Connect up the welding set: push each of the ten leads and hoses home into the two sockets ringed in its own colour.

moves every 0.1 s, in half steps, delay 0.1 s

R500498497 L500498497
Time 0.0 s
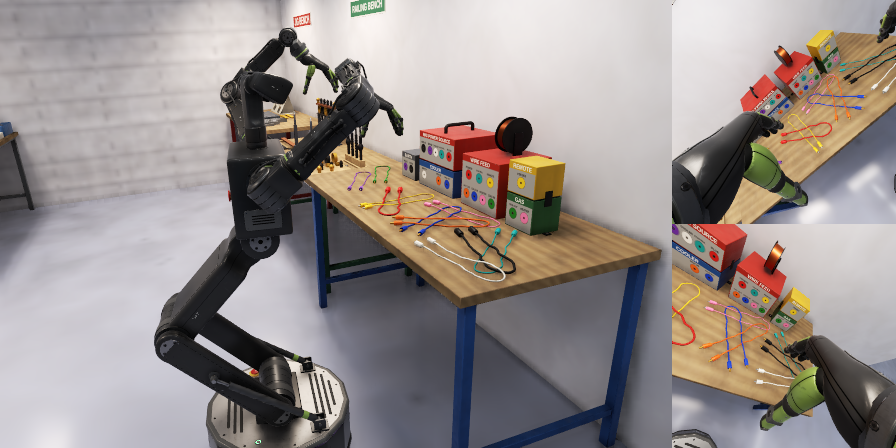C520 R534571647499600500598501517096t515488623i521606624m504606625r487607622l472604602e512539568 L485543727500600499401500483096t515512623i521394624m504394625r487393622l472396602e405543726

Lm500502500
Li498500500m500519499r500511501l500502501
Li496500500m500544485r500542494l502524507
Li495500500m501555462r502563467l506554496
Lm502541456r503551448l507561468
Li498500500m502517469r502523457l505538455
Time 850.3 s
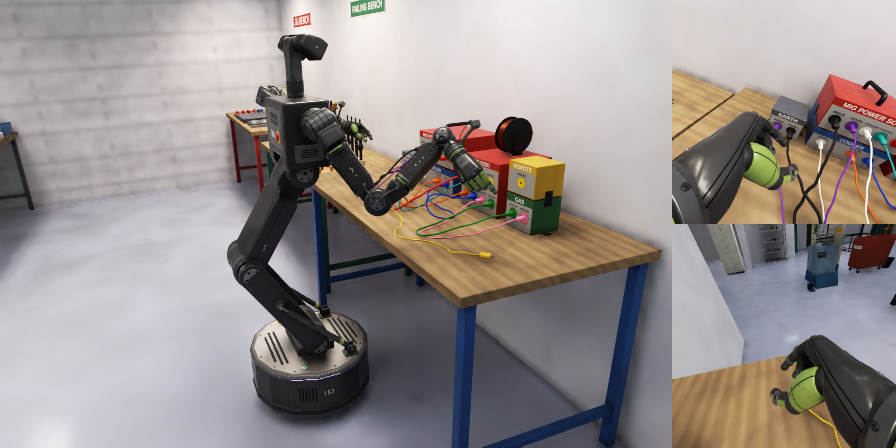C520 R616610612566574491487500401019t515524624i515571625m506543574r490540566l479539559e530626638 L536610833562561451438500421019t515477624i516430625m506457574r490460566l478461559e419556839

hold
R494512495500504500500
R488528496500510500500
R478552493500520500500
R469574492500528500500
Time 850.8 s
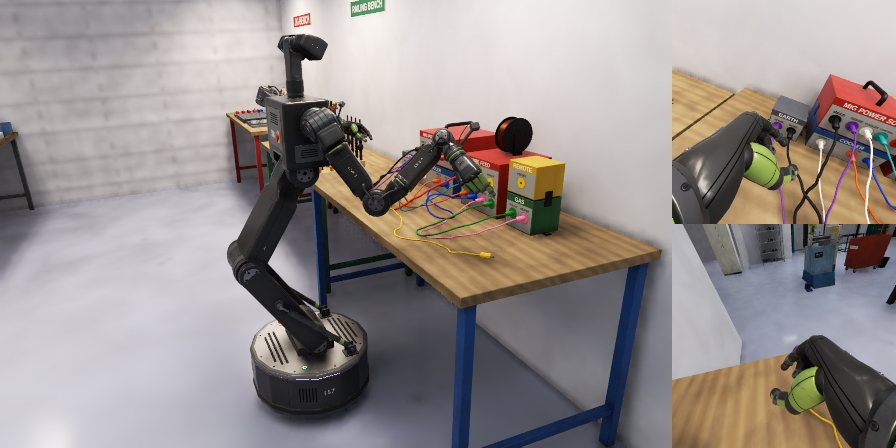C520 R615613612566574489483500401019t515524624i515571625m506543574r490540566l479539559e529628639 L536610833562561451438500421019t515477624i516430625m506457574r490460566l478461559e419556839

R464592491500532500500e461530523
R463598490500534500500e463528523
R468602489500532500500e469524525
R478602489499526502500e477518525 L498498499
R492588491499514502500e485510517
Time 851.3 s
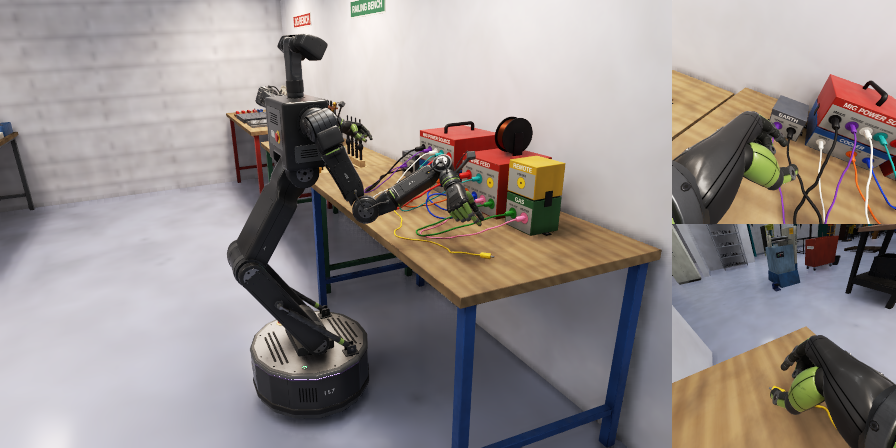C520 R607638609560574471456500410019t515524624i515571625m506543574r490540566l479539559e519635645 L536610833562561451438500421019t515477624i516430625m506457574r490460566l478461559e419556839

R503572492500506500500e491506508
R505548494
R504528495
R502512497
hold
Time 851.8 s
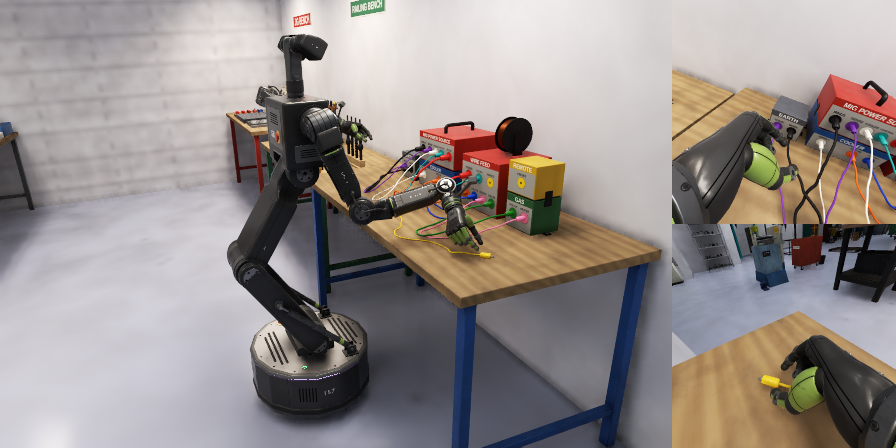C520 R607655607558574466450500414019t515524624i515571625m506543574r490540566l479539559e517637647 L536610833562561451438500421019t515477624i516430625m506457574r490460566l478461559e419556839

R498498499
hold
Rt500503500i500496500
R501500496t501508499i501492499m500500499
R504502491t500503500i500497500m500501500
R507502490500498500500t501511498i501490498m500500499r500500499l500500499
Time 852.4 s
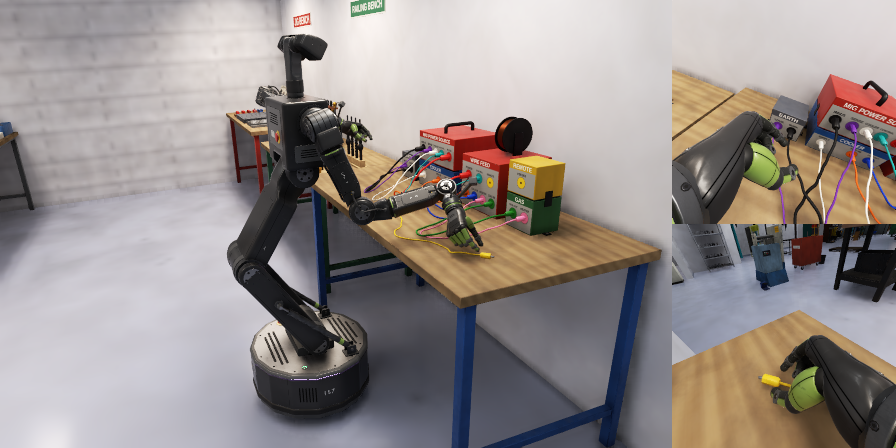C520 R607656607558574466450500414014t515526624i515567625m506543574r490540566l479539559e517637647 L536610833562561451438500421019t515477624i516430625m506457574r490460566l478461559e419556839

R507504490t499498501i499501501m500500501r500500501l500500501
R506504492t500497501r500500501
R504504491i499505501l500500501
R504506491
R503506492
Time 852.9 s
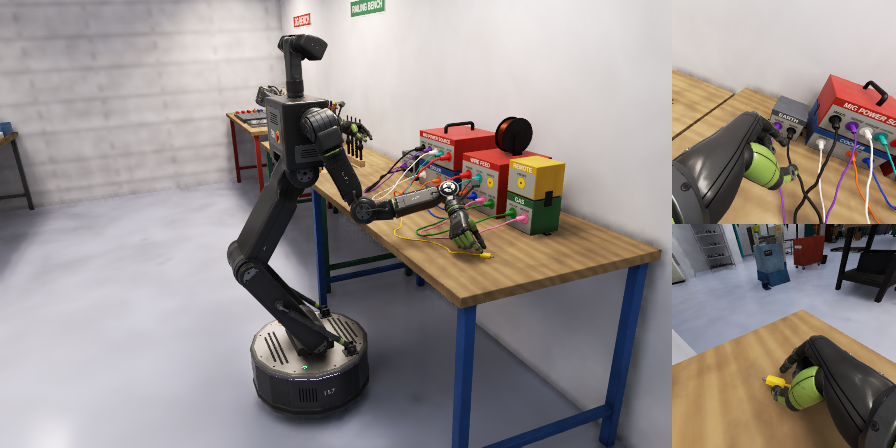C520 R609657605558574467451500413012t515528624i515566626m506543574r490540566l479539560e518636647 L536610833562561451438500421019t515477624i516430625m506457574r490460566l478461559e419556839

R504506495
R502510497500498500500
R500510497
R500510497
R500510497
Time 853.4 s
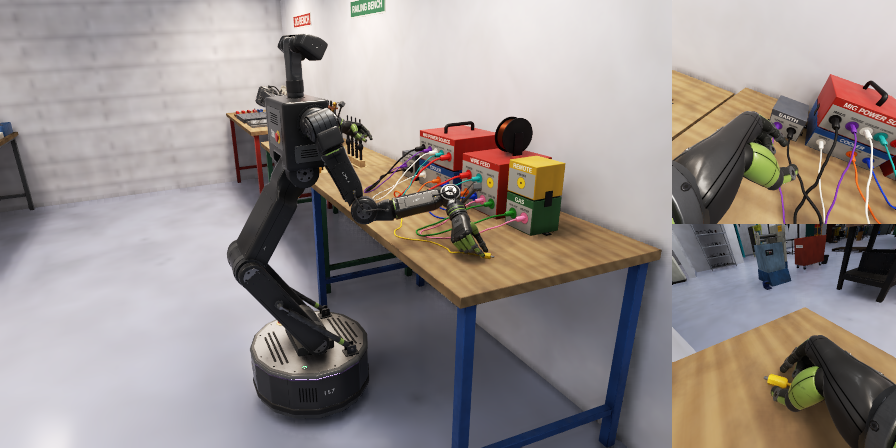C520 R610660604558574467451500413013t515527625i515566625m506543574r490540566l479539560e519636646 L536610833562561451438500421019t515477624i516430625m506457574r490460566l478461559e419556839

R498510499
R498510499
R498510499
R498498499
hold
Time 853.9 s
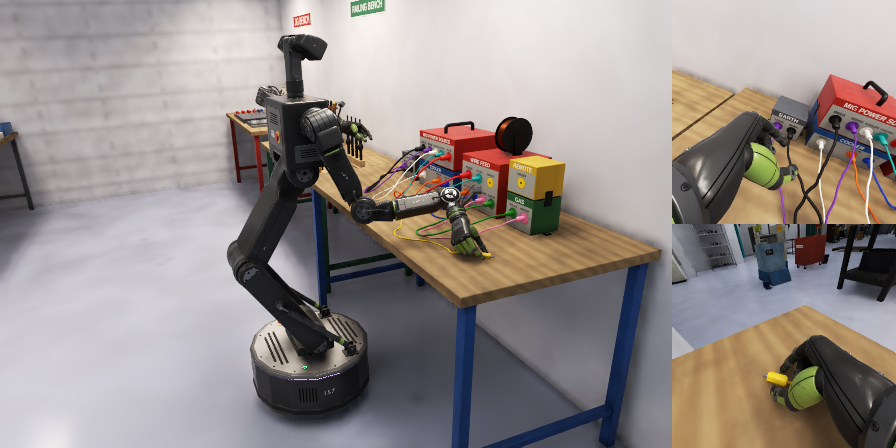C520 R610662603559574467451500413013t516527624i515566625m506543574r490540566l479539560e518636647 L536610834562561451438500421019t515477624i516430625m506457574r490460566l478461559e419556839

Rt499500500
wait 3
Rt499504500i500497500
Rt499505500i500495500
Rt499505500
Rt500505500i501495500
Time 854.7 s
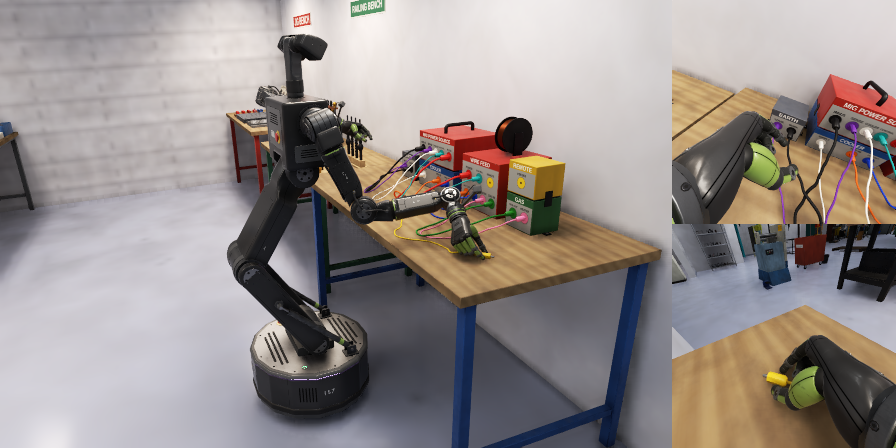C520 R610662604558574467451500413009t515530625i515564625m506543574r490540566l479539560e518636647 L536610833562561451438500421019t515477624i516430625m506457574r490460566l478461559e419556839

Rt500505500i501495500
Rt500503499i500497499
Rt501514495i502486495m500500498r500500498l500500498
Rt502525489i504476489m500500497r500500497l501500497
Rm500500497r500500497
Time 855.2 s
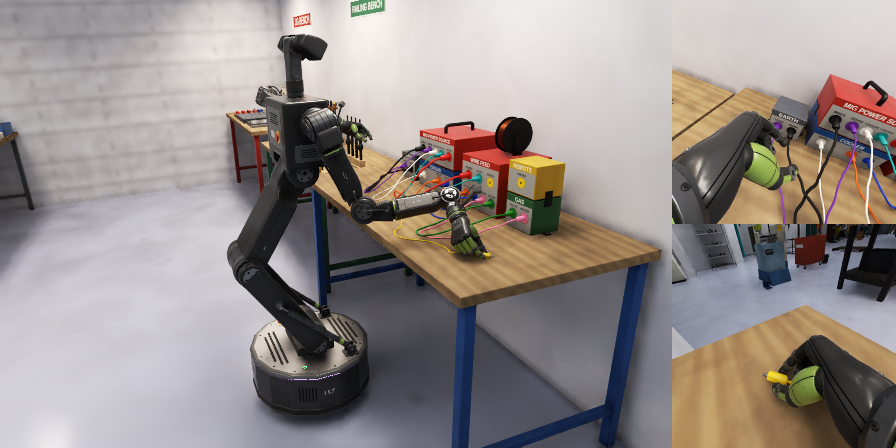C520 R610662604558574467451500413004t515533625i516560625m506543574r490540566l479539560e518636647 L536610833562561451438500421019t515477624i516430625m506457574r490460566l478461559e419556839

Rt501515495i501484494m500500497r500500497l501501497
Rt502515495m500500497r500500497
Rm500500497r500500497l500500498
Rm500500497r500500497l500500498
hold
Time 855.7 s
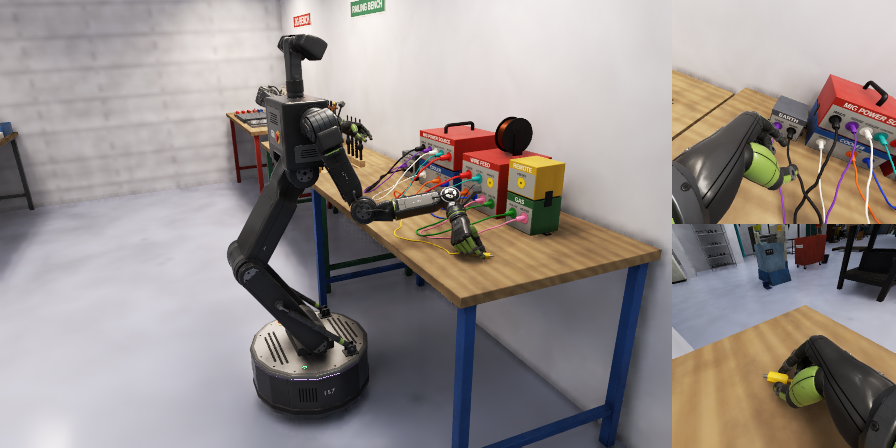C520 R610662603558574467451500413003t514534624i516560625m506544569r490540561l479540555e518636647 L536610833562561451438500421019t515477624i516430625m506457574r490460566l478461559e419556839

Rm500500497r500501497l500501498
R500500500
Rm500500497r500501498l500501498
R501500498
hold
Rm500501498r499501499l500501499
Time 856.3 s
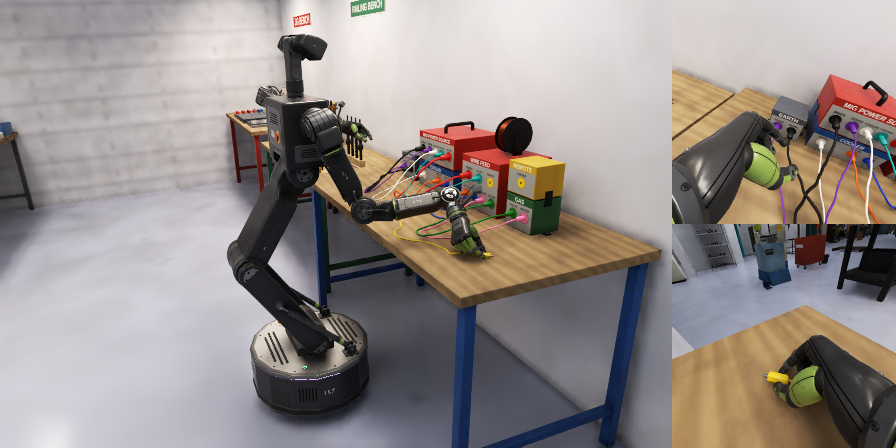C520 R610662604558574467451500413003t514534624i516560625m506544563r490541557l478541552e519636647 L536610834562561451438500421019t515477624i516430625m506457574r490460566l478461559e419556839

hold
R498496499
R498482499r500502499
R502458501
R504428508502494501500
R511410523502484501500
R521408543502470501500e510492490
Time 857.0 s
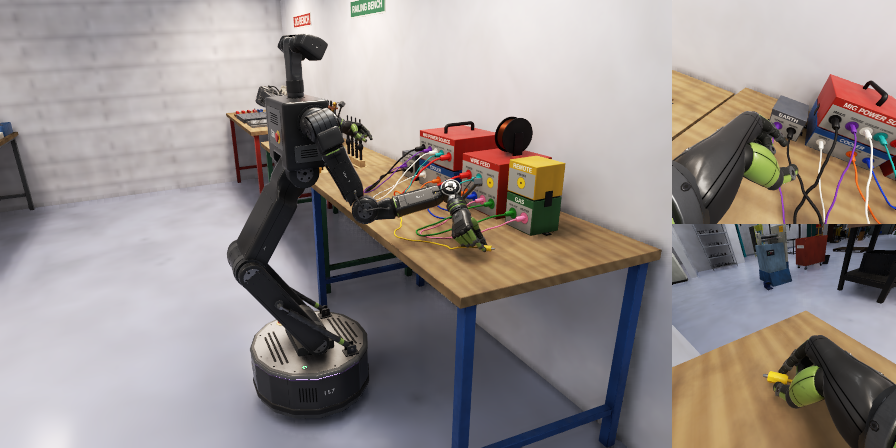C520 R611653605559575469453500412004t514534624i516560625m507545562r490543556l478542551e520635646 L536610833562561451438500421019t515477624i516430625m506457574r490460566l478461559e419556839

R528416560502462501500e513492490
R534430572500458503500t502517494i503483493e518490499
R538440580502458504500e524488508
R540444587502458504500t502516495i503484494e529486511
R541448590500458503500t503517494i503483494e530484513
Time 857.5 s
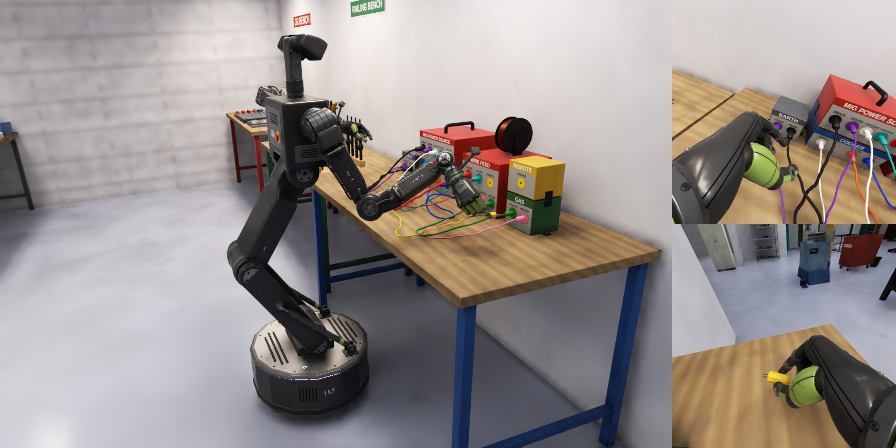C520 R619632623564577490485500401003t514534624i516560625m507545562r490543556l478542551e524633646 L536610833562561451438500421019t515477624i516430625m506457574r490460566l478461559e419556839

R540448587502458501500t503516495i503484495e533482512
R542450581502456501500i502484494
R546456576500456503500t503519493i503481492
R552470564500464503500t503523491i504477490
R558498546502480501500t504527489i505474489
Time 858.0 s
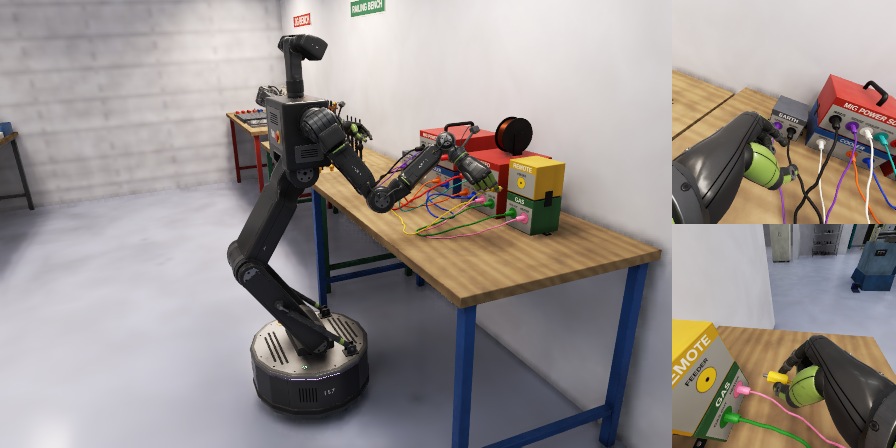C520 R630620647560579515525500403004t514534624i516560625m507545562r490543556l478542551e534627650 L536610834562561451438500421019t515477624i516430625m506457574r490460566l478461559e419556839

R554516528500492500500t504530486i505471486
R539514514t505533484i507469484
R522504504t505534483i507467482
Rt505529487i505471486
Rt504521492i504479491m500501499r500500499l500500499
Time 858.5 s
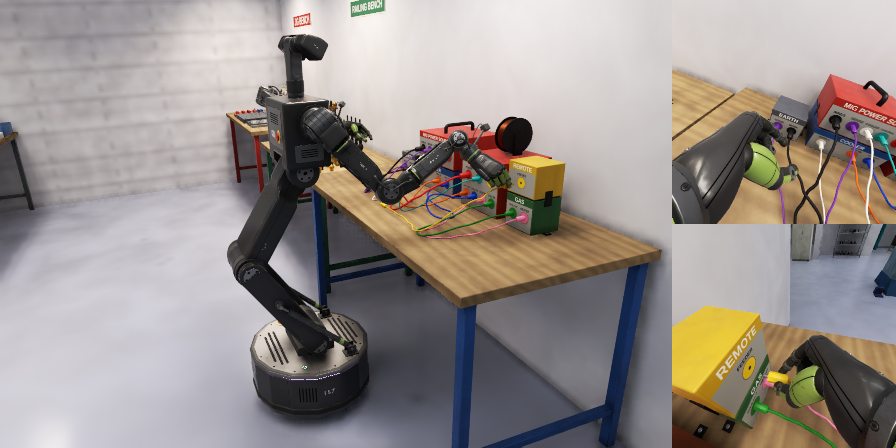C520 R642621655558579520534500406002t514535624i516560625m507545562r490543556l478542551e541622654 L536610834562561451438500421019t515477624i516430625m506457574r490460566l478461559e419556839

Rt503515495i503484494
hold
Rm500500501
hold
hold
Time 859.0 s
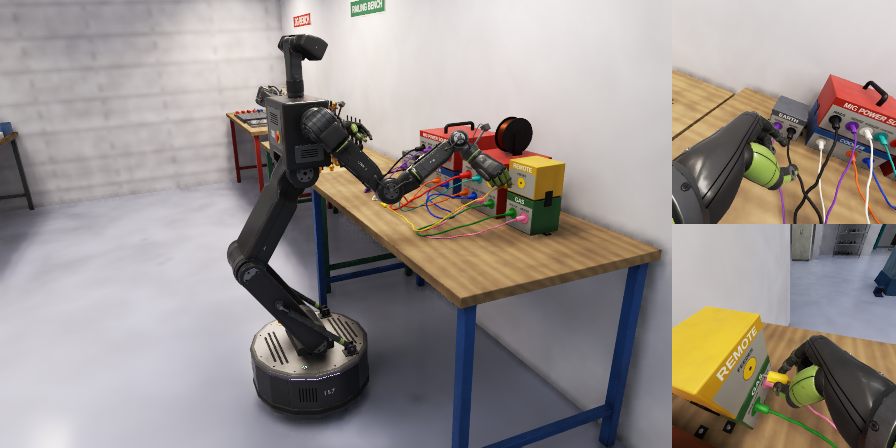C520 R642621655558579520534500406004t514534624i516560625m507546561r490543555l478542550e541622654 L536610834562561451438500421019t515477624i516430625m506457574r490460566l478461559e419556839

R503498500502502501500
R509496502499504504500
R518494503498506506500
R522494504497510508500
R520494503498508506500
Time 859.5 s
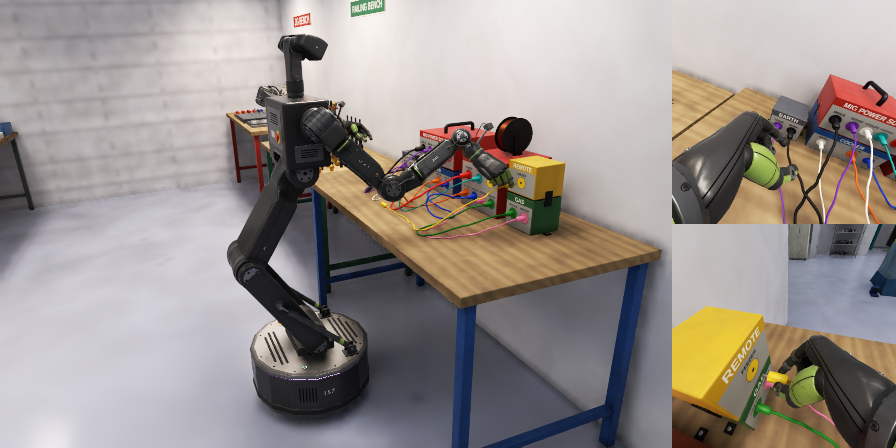C520 R644621656556581519531500405004t514534624i516560625m507545562r490543555l478542550e543620656 L536610834562561451438500421019t515477624i516430625m506457574r490460566l478461559e419556839

R515494503
R507496500499500502500
hold
hold
hold
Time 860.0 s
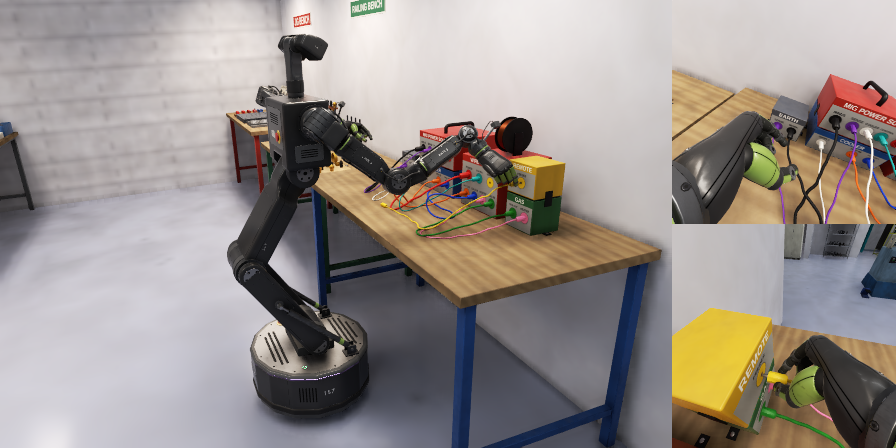C520 R648620656554583515528500404004t514534624i516560625m507545562r490543555l478542550e547615659 L536610834562561451438500421019t515477624i516430625m506457574r490460566l478461559e419556839

hold
R500500497502498497500
R501500496504498495500
R501498496
R501496498
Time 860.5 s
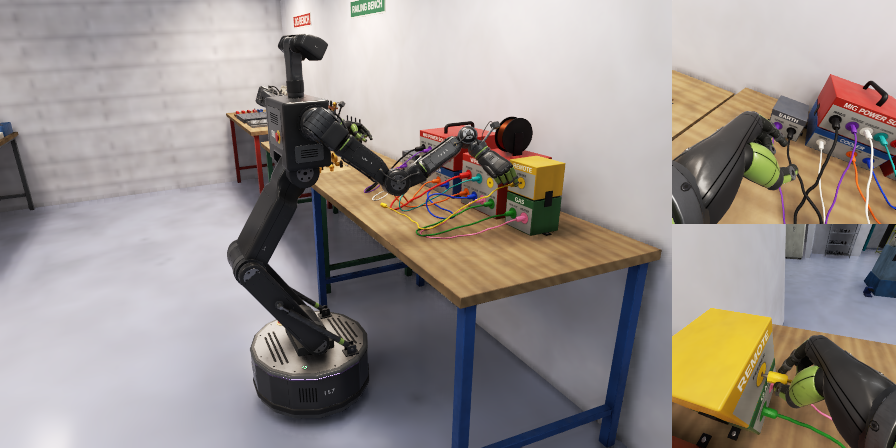C520 R648620656555582517528500404004t514534624i516560625m507545562r490543555l478542550e547616659 L536610834562561451438500421019t515477624i516430625m506457574r490460566l478461559e419556839

R503498500
R504498501t504517494i502484494r500500501l501500501
hold
hold
Rt504520493i503481493
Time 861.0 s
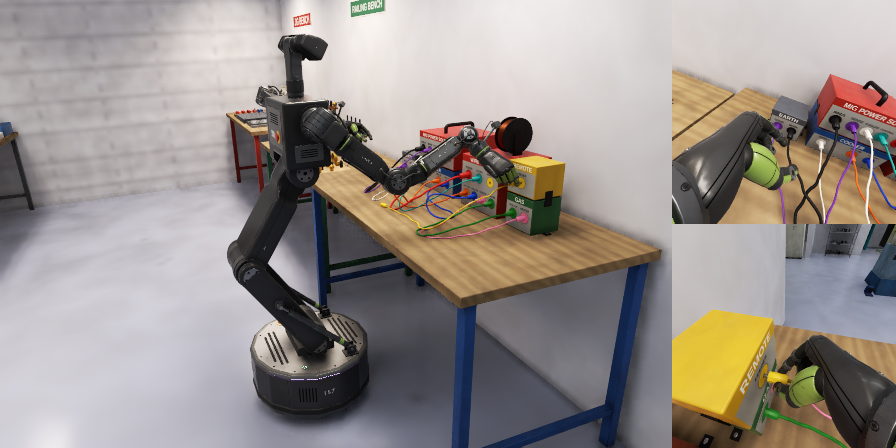C520 R649620656556581517528501404004t514534624i516560625m507545562r490543556l478542551e547616659 L536610834562561451438500421019t515477624i516430625m506457574r490460566l478461559e419556839

Rt504516494i503484494
hold
Rt504522492i503479492
R503500500t504525490i503476489
R504500501t504524491i504477491
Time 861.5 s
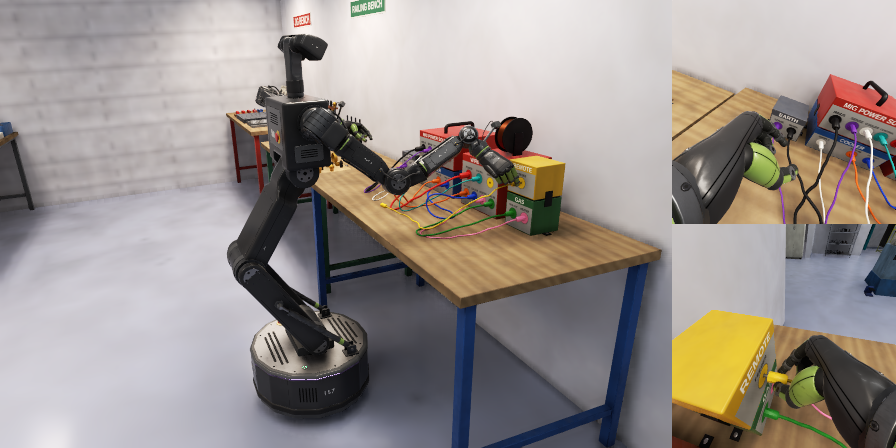C520 R649620656556581517528501404004t515534624i516560625m507545562r490543556l478542551e547616659 L536610833562561451438500421019t515477624i516430625m506457574r490460566l478461559e419556839

R506498505t505525490i504476489
R510498507t505527488i501471486
R510498510t507529486i502468483
R510500510t509532484i505466481
Rt510532484
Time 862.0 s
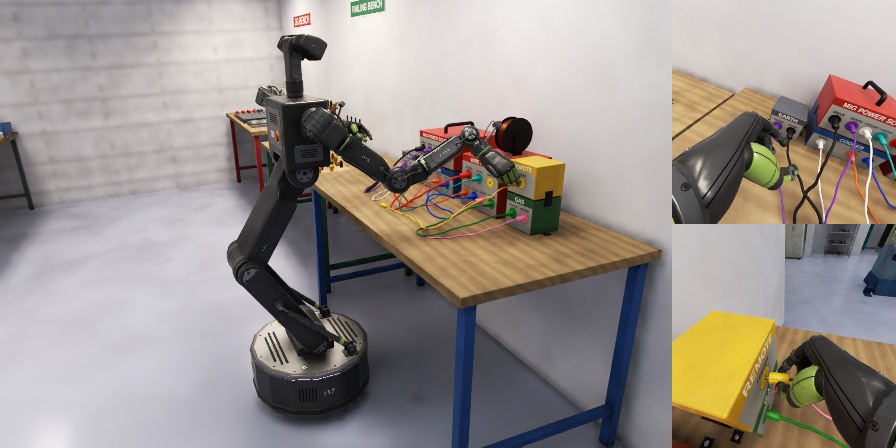C520 R650620656556582516528500404002t512536623i517561626m507546562r490543556l478542551e548614660 L536610833562561451438500421019t515477624i516430625m506457574r490460566l478461559e419556839

R507500508
Ri506466482
hold
hold
R501502508
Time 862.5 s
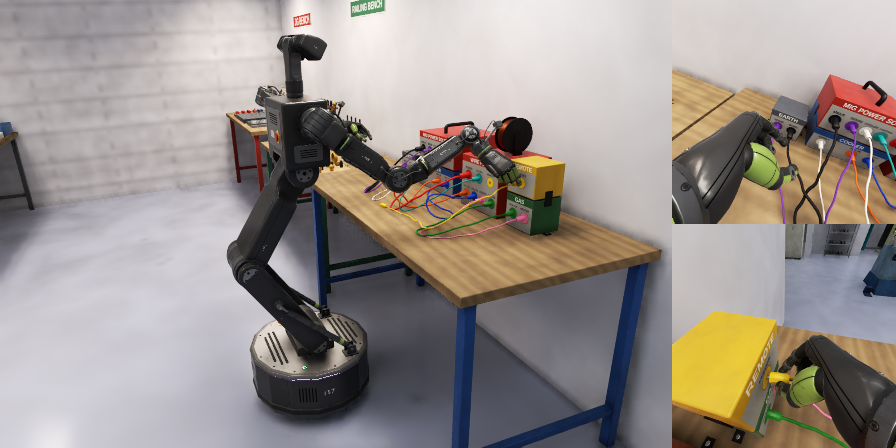C520 R651620657556582516528500404002t512537623i516561625m507546562r490543556l478542551e549614660 L535610833562561451438500421019t515477624i516430625m506457574r490460566l478461559e419556839

R498502509t512532484
R500504510
R506502509
R510500510
R514498511
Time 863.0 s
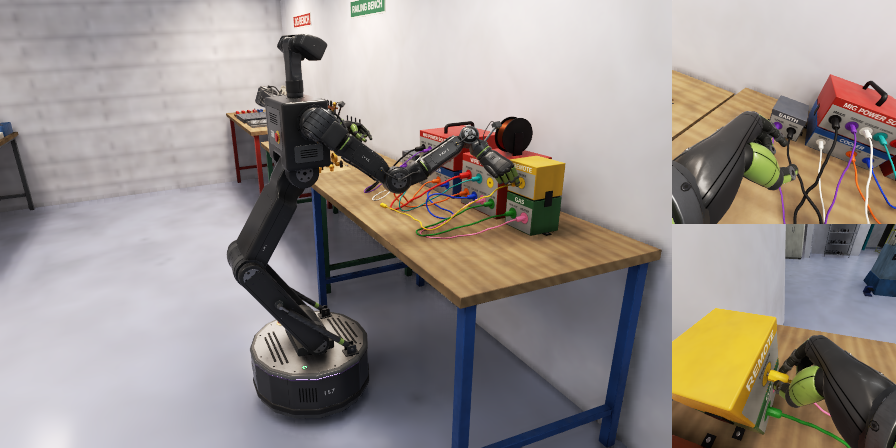C520 R650620658555582516528500404002t515536624i515561625m507546562r490543556l478542551e548615660 L535610833562561451438500421019t515477624i516430625m506457574r490460566l478461559e419556839

R517500510t507532484
R519500511
Rt504532484
R516502512
hold
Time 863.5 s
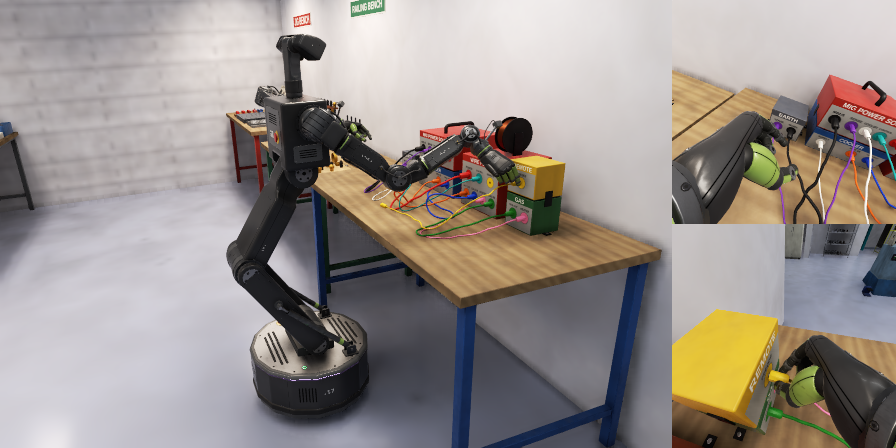C520 R651620658555582516527500404002t514536623i515561625m507546562r490543556l478542551e549613661 L535610833562561451438500421019t515477624i516430625m506457574r490460566l478461559e419556839

R513504512501496498500
hold
hold
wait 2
L503500500
L507500498
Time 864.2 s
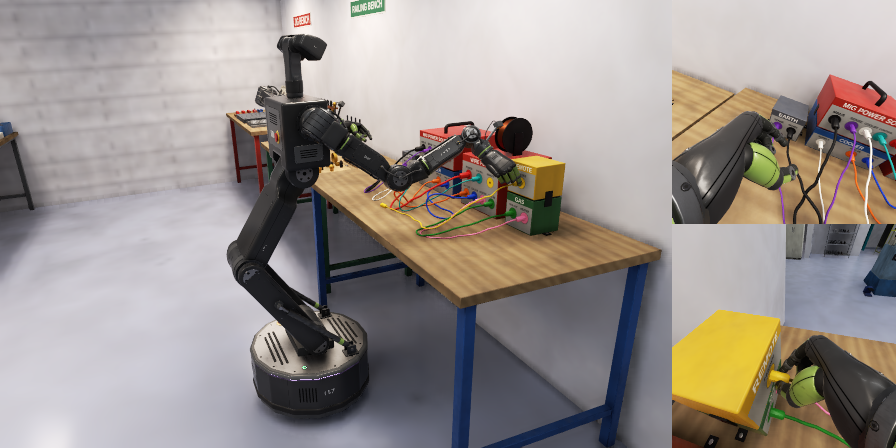C520 R652620658556581516528500404002t513537623i515562626m507546562r490543556l478542551e549613661 L535610833562561451438500421019t515477624i516430625m506457574r490460566l478461559e419556839

L513498492501502498500
L521498485503504500500
L527496480503506500500
L531496475504508498500
L534494471504508498500
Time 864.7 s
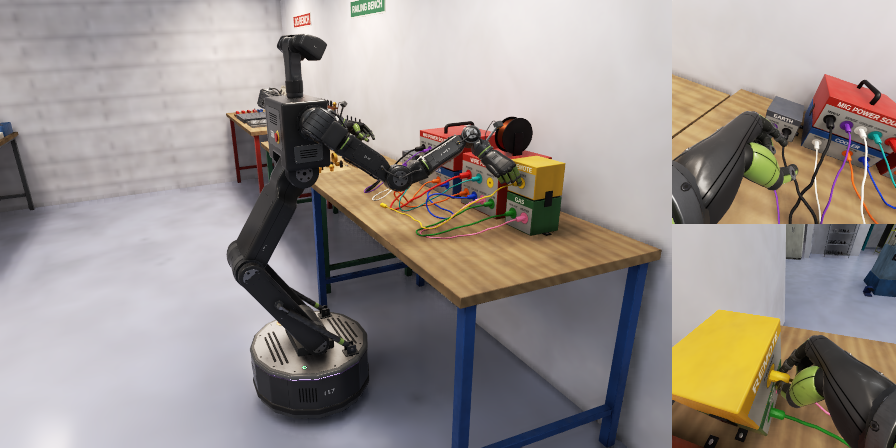C520 R652620658556581516528500404002t513537623i515562626m507546562r490543556l478542551e549613661 L539609830561562451436502423019t515477624i516430625m506457574r490460566l478461559e421559840

L535492469504506498500
L535492469502506497500
Re500498503 L530490473501506496500e520554503
L524490478500504497500e514566498
L517494483e509574494
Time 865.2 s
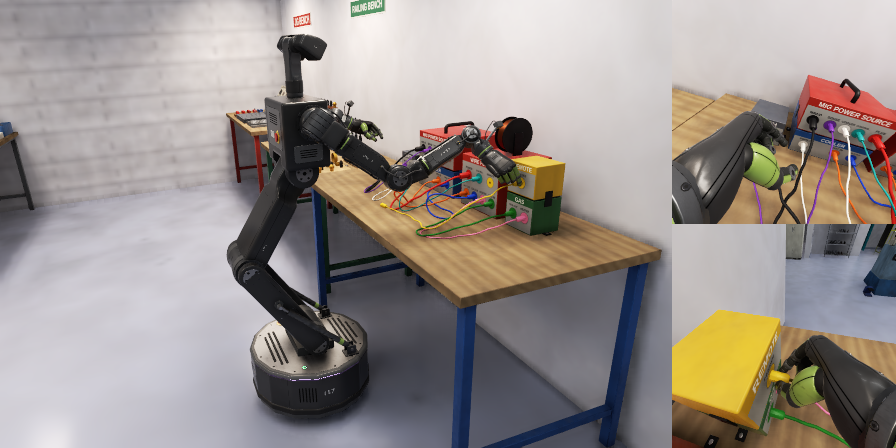C520 R652620658556581516528500404002t513537623i515562626m507546562r490543556l478542551e549613661 L548607822560561449431506427019t515477624i516430625m506457574r490460566l478461559e428570843

L510492493500500497500e503568490
L503492502498500499500e499568484
L492498511497498500500e491566478
L484502518497496500500e483562475
L477504525497494500500e479558472
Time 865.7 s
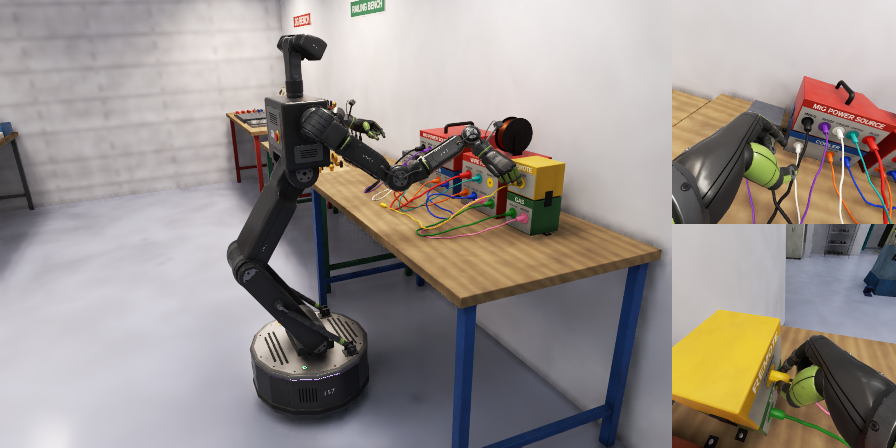C520 R652620658556582516528500404002t513537623i515562626m507546562r490543556l478542551e549613661 L549606821560560448431505427019t515477624i516430625m506457574r490460566l478461559e428589839

L471506529498494503500e479552472
L469508529496494505500e479544472
L469510529498494503500e479538472
L470510527498494503500e477530473
L472510524499494504500e481522479
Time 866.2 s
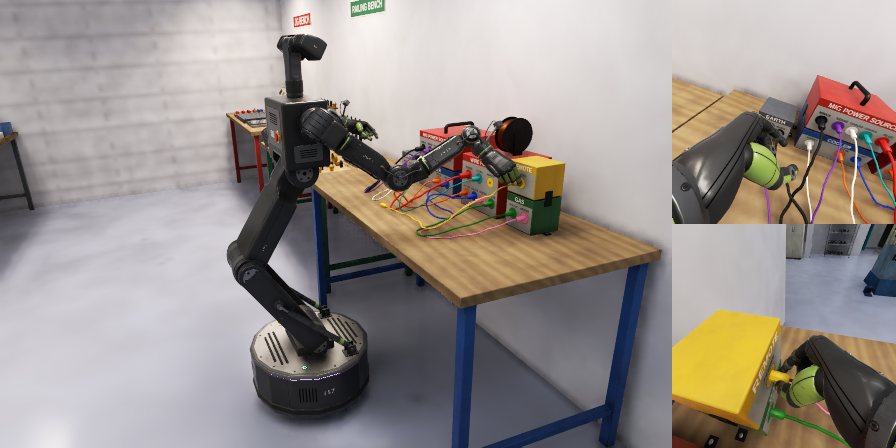C520 R652620658556581516528500404002t512537623i515562626m507546562r490543556l478542551e549613661 L541608828562560450436502424019t515477624i516430625m506457574r490460566l478461559e422602831

L479508519e485514484
L486506512500498503500e490510490
L494502505e495504496
hold
hold
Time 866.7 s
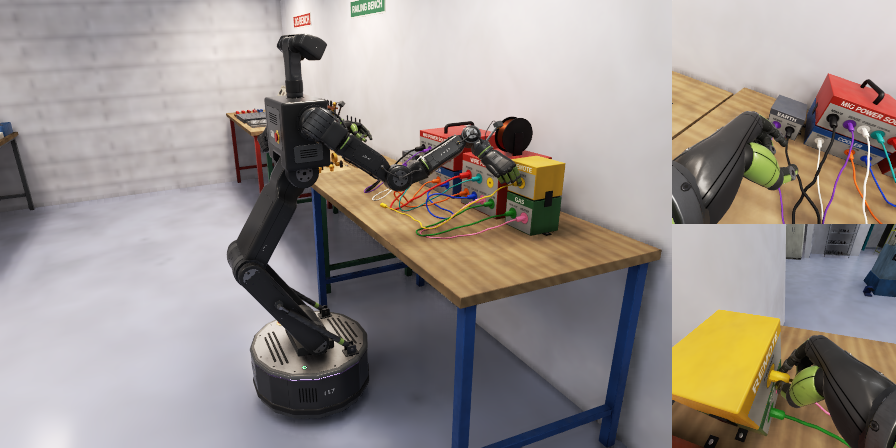C520 R652620658556581516528500404002t513537623i515562626m507546562r490543556l478542551e549613661 L535610832562562451438500422019t515477624i516430625m506457574r490460566l478461559e418606827

hold
hold
L503500502
L505502504
L505502504
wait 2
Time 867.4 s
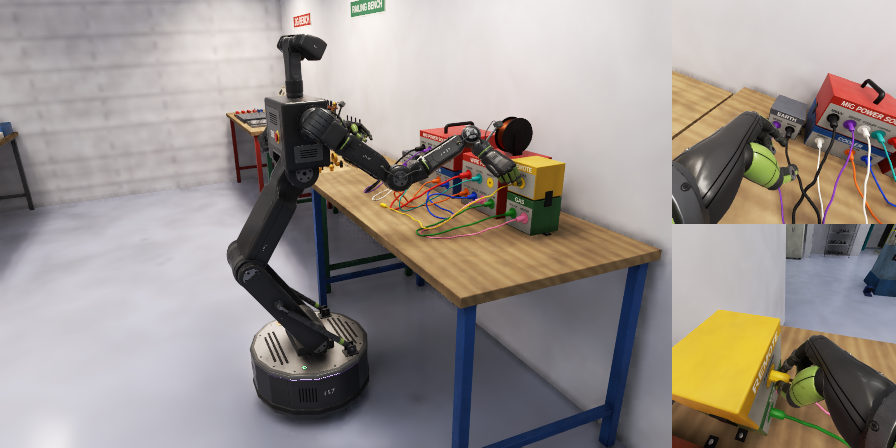C520 R652620658556581516528500404002t513537623i515562626m507546562r490543556l478542551e549613661 L535610832562562451438500422019t515477624i516430625m506457574r490460566l478461559e419606828

R504500508
R500500503
R497498500
R496498499t504524490i505472488
R496498499t501509497i501490497
Rt499499500i499501500
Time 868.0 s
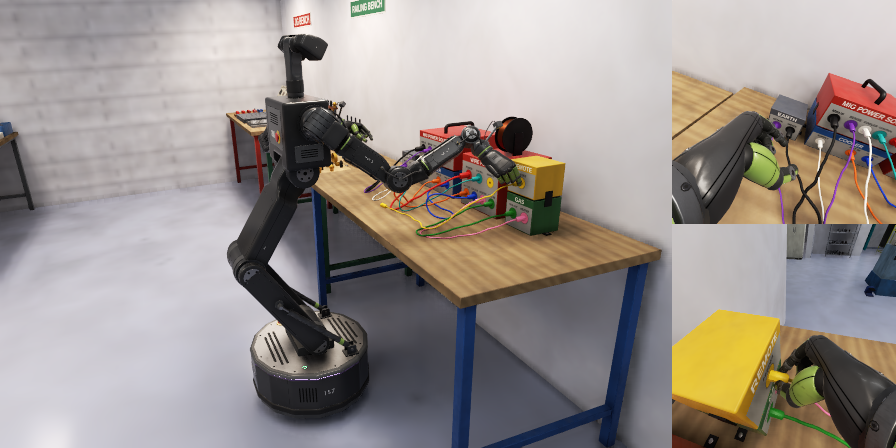C520 R651620658556581517528500404002t514537623i516562626m507546562r490543556l478542551e549614661 L536610833562562451438500422019t515477624i516430625m506457574r490460566l478461559e419606828

Rt499497500i499503500
Rt499495500i500504500
Rt501487500i500509499m500499505r500498504l501498502
Rt501490501i500509499m500498507r500499503l500499503
Rt502493501i500503500m500500506r500498507l501498506
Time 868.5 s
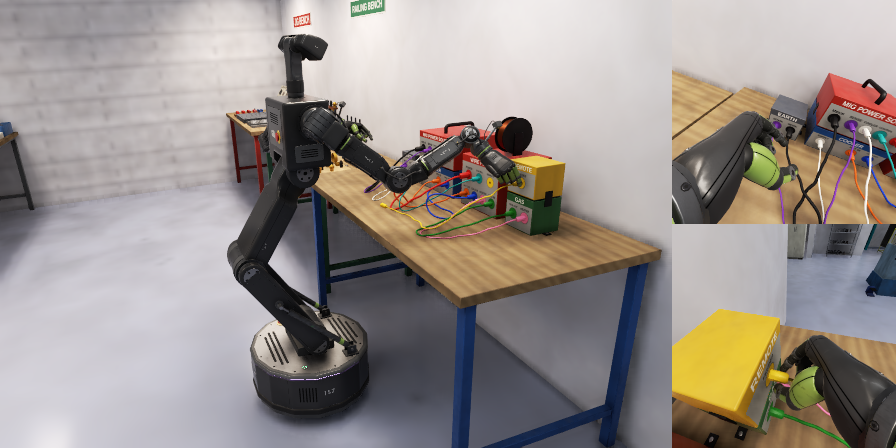C520 R651620658556581517529500404012t513530624i515568626m507545563r490543557l478541551e548614660 L536610833562562451438500422019t515477624i516430625m506457574r490460566l478461559e419606828

R498496496m500500506r500500504l500499504e502498491
R489488492m500500505r500500504
R474476488m500500502r500500502l500500502
R450462480i500499500m500500502r500500502
R429454475500496500500l500500502
